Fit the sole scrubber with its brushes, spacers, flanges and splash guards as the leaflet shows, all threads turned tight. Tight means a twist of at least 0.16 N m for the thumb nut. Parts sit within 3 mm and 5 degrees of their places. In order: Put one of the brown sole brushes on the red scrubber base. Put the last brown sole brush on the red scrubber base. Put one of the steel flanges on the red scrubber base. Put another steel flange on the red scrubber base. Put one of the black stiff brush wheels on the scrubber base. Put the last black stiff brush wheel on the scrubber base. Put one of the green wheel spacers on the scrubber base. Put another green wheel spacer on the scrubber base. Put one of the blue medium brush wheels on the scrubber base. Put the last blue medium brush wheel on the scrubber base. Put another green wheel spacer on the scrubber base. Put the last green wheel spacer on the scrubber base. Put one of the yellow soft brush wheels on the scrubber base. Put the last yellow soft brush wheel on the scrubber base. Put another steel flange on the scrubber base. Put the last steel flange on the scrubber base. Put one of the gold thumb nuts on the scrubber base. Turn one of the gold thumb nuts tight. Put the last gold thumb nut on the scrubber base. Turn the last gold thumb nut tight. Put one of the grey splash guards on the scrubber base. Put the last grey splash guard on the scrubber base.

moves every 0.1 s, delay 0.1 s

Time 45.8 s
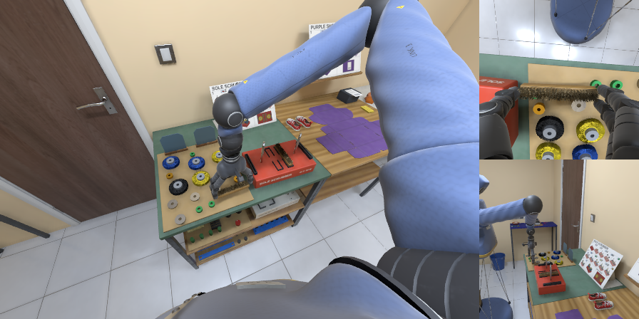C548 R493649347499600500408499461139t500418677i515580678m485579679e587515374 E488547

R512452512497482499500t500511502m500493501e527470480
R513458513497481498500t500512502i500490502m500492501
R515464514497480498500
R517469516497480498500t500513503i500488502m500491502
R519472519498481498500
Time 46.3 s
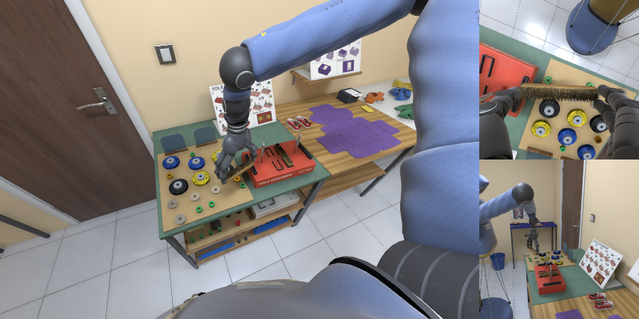C548 R500626354502600496425498434138t500419677i515580678m485578678e599499364 E488547

R521476521498481497500t500515503i500486502m500490502e516485486
R523479522498480497500e513483486
R524482523499480497500t500517503i500486503m500489502e509474482
R526485524499481497500e506474482
R526488524499481497500t500519503i500484503m500488502e507483486
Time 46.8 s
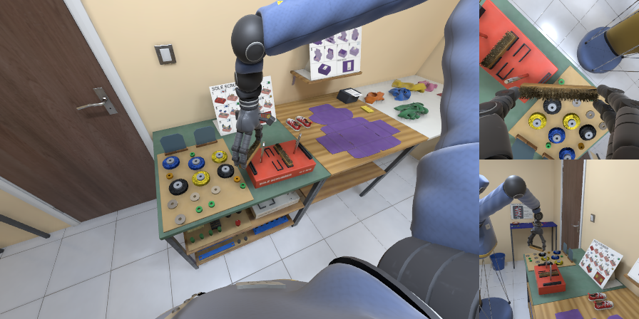C548 R512614365507600493453497412137t500418677i515579678m485577678e608489355 E488547

R527491525499480497500e508492491
R528495526499480497500t500520503i500482503m500486502e507496494
R527499526500480497500e505498496
R526505524500480496500t500522503i500480503m500485502e503501499
R525511523500481496500e502505502
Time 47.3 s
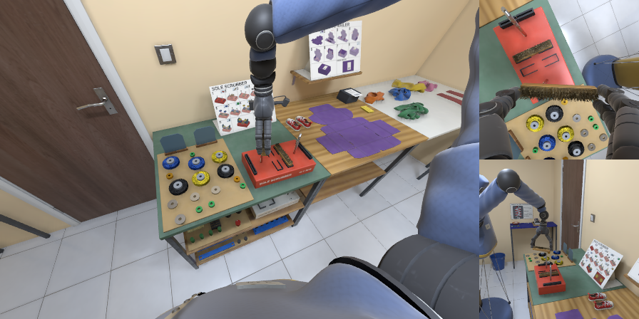C548 R527611379513599493488495401136t500419677i515580678m485576678e612484350 E488547

R523520522501481496500e501509505
R521529520501481497500e504520511
R517540516501482497500e504529516
R514549512501485497500e500531518
R508551507501490498500e496530518
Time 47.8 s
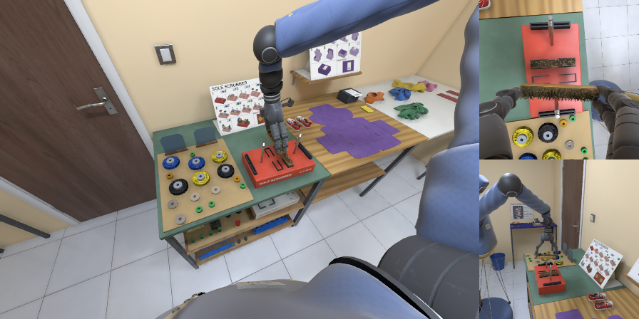C548 R540623391520598498522494403136t500420677i515580678m485575678e613491354 E488547

R503547503501494499500e495528517
R500535500e497522513
R500522498
R499510498
hold
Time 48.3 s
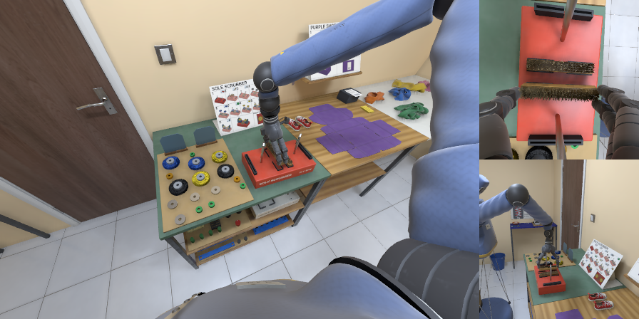C548 R543645393522598501532494405135t500420677i515580678m485575679e610502361 E488547

Ri500475504m500496501
Rt500520503i500473504m500501500
hold
R499497498501502500500
R499497497501503500500
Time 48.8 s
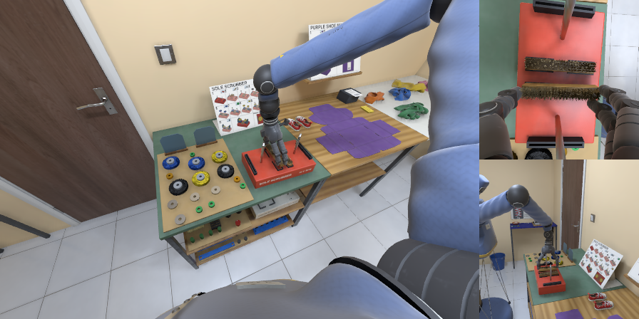C548 R543646393521598501531494405130t500422677i515582677m485566680e610503361 E488547

R499499497
R499502498500501500500
R499504499
R499504499
R499502500
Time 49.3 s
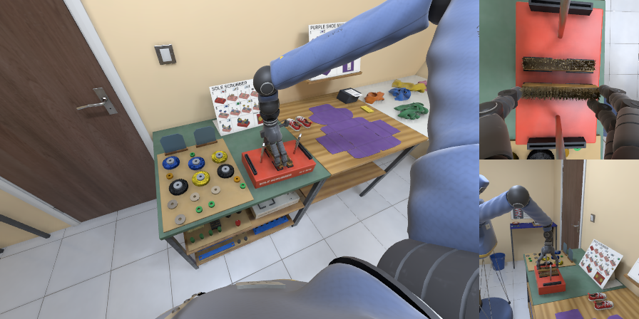C548 R542647392521598501529495404130t500422677i515582677m485566680e611504361 E488547

R499499501
R499498501
R498498501501500500500i500472505m500502500
R499500500502500500500
R499501498503500501500
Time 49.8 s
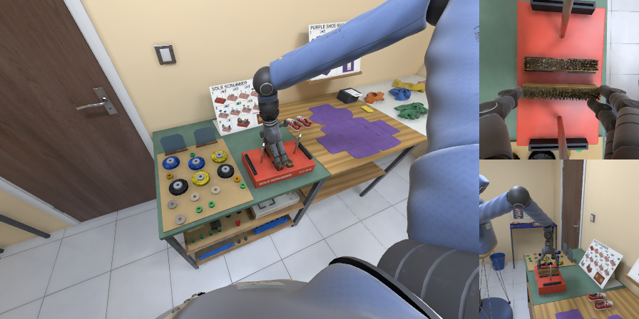C548 R542648393521598502529495404130t500422678i515582677m485567680e610504362 E488547

R500501497504500502500i500470504m500500501
R500500497504500501500
R499500497503500501500
R496499497501500501500
R496498497499500501500
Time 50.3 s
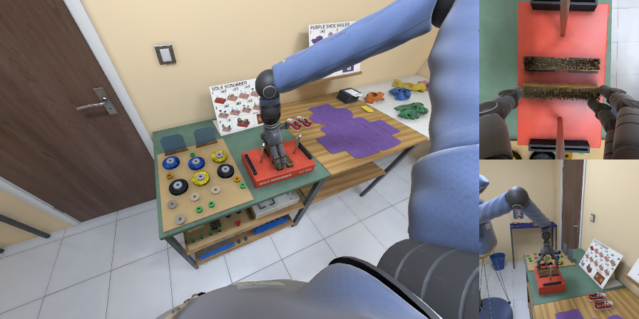C548 R542649393519598507529501404130t500422678i515582677m485567681e613505361 E488547

R496498497499500502500
R500499498497500508500
R505500500495500514500i500469505m500501499
R507501501495500513500
R505501500497500509500e533521487
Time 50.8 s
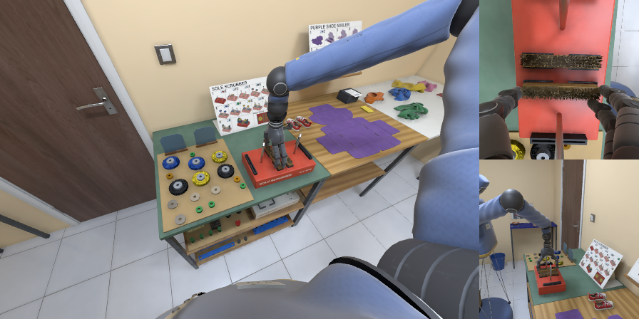C548 R542649392506600502529500404130t500422678i515582677m485567681e623509357 E488547

R501502500498500505500e520521494
R501502500
R500501499e505510500
Re503507500
hold
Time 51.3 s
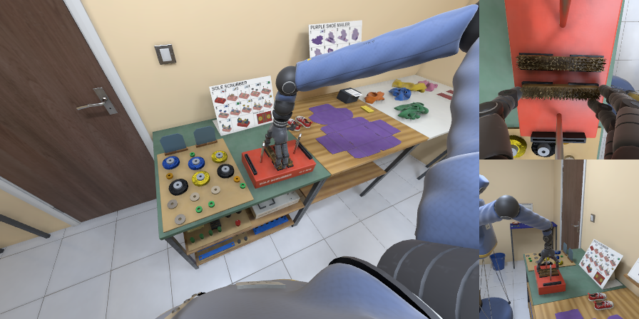C548 R543650393500600499529499404130t500422677i515582678m485567680e632516353 E488547

hold
R500499499t500514502i500477504e504507500
Rt500505501i500492502m500501500e506511500
R500498499t500499500i500501500e506513500
R500496499t500498500i500502500m500503500e506511499
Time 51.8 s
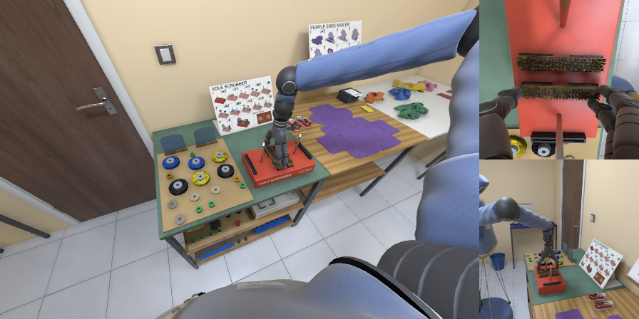C548 R543650393500600499529499404131t500421677i515582677m485567680e633518353 E488547

R500487499t500497500i500503500m500504500e505503497
R500477498t500496500i500504500m500506500
R498472498t500490500i500507501m500517500
R498475499t500493501i500505501m500514500
R499485500t500495500m500514498
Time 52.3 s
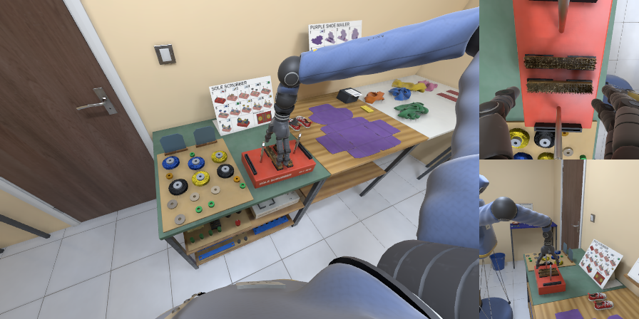C548 R543642393499600500529500404151t500412677i515591677m485580681e636517351 E488547

Rt500497499m500507498
R500499499t500498499i500499500
Rm500503499
hold
hold
hold
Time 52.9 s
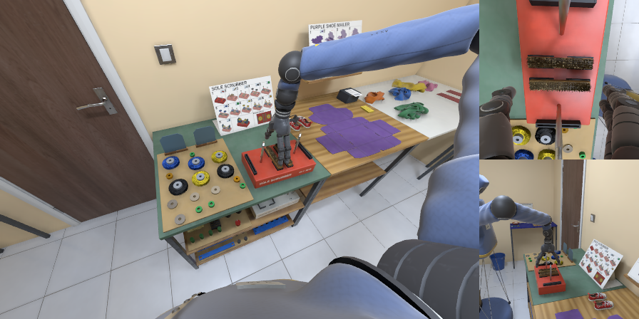C548 R543639393500600499529499404153t500408676i515590678m485590678e636516351 E488547

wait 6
R494499496t500505500i500496500m500497500
R489500494t500512500i500488500m500489500
R483501491t500512500i500488500m500489500
R477503488t500510499i500489499m500490499e485499510
R472504484t500508499i500489499m500490499e479499513
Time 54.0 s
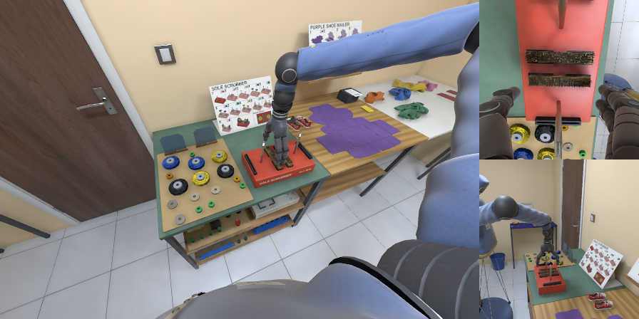C548 R539640391500600499529499404140t500418677i515580679m485580679e633516353 E488547

R468504482t500506500i500489500m500489500e476501515
R466505481t500506500i500488500m500488500e477502515
R465506481500499500500t500506500i500487500m500488500
R465505481t500507500i500488500m500489500
R465504481t500508500i500488500m500488500
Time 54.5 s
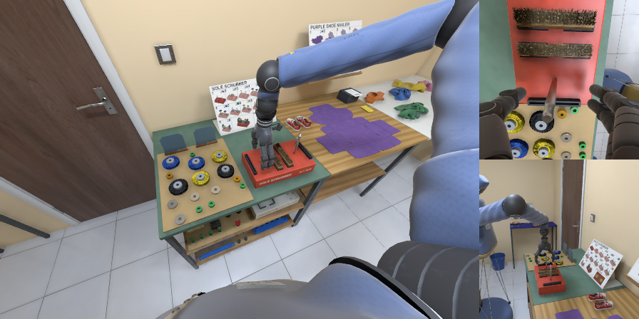C548 R523643382500600499529499404113t500429677i515563678m485564678e620515361 E488547

R466505481t500509500i500487500m500488500e473502514
R465505481500499501500t500509500i500488496m500488499e469503514
R465505481t500509500i500488491m500488493e469503513
R465506481t500509500i500487483m500488488
R466507482500499500500t500509500i500495493m500488484
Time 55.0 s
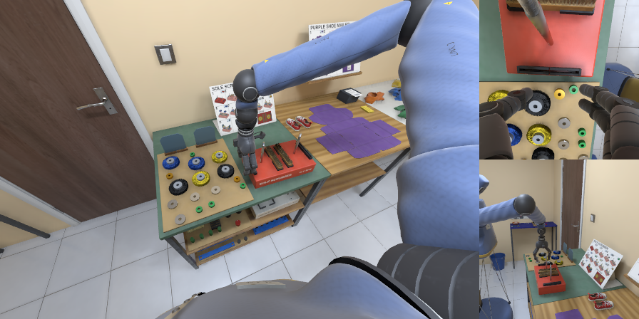C548 R505647373500600500530500405082t500441677i515544674m485546676e603515369 E488547

R466507482t500510497i500496493m500496493
R466508482t500512491i500498496m500497493
R467510481t500512486e467510511
R467512482500499501500t500511488i500500499m500500499e466508509
R467514483t500507498i500497498m500497498
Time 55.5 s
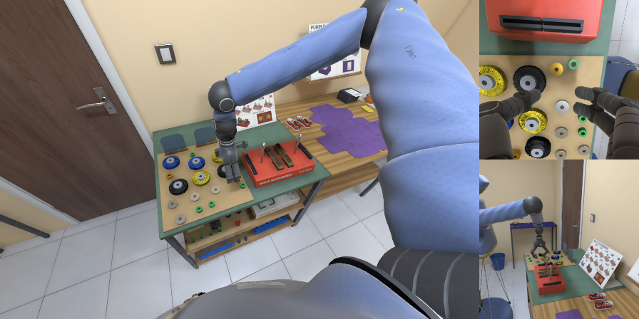C548 R486652363500600500531499405052t500460666i515534661m485535661e580519377 E488547

R471518484t500497503i500500499m500500499
R474521486t500499499
R481522489t500501495i500500499m500499500
R489521493t500506496i500497499m500496499
R495516496t500501497i500501500m500501500
